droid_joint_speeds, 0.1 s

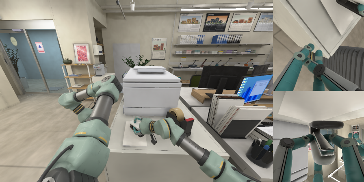R joints 73 -19 -79 74 -125 49 109, 405 412 92, 3 86 -51, -86 29 43, 23, tips 0 -21 146, 17 8 145, -17 8 145. L joints 114 39 95 101 26 134 124, 231 576 82, 46 -41 -79, 48 -63 61, 26, tips 0 -34 130, 13 -13 155, -10 -5 154. Torso joints 299. Camera 89 73 512, 64 68 -37, 73 -68 0

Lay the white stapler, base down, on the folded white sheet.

[0.00, 0.00, 0.00, 0.00, 0.00, 0.00, 0.00, 0.95, 0.000, 0.000, 0.000, 0.000, 0.000, 0.000, 0.000, 0.000, 0.000, 0.00, 0.00, 0.00, 0.00, 0.00, 0.00, 0.00, 0.81, 0.000, 0.000, 0.000, 0.000, 0.000, 0.000, 0.000, 0.000, 0.000, 0.000]
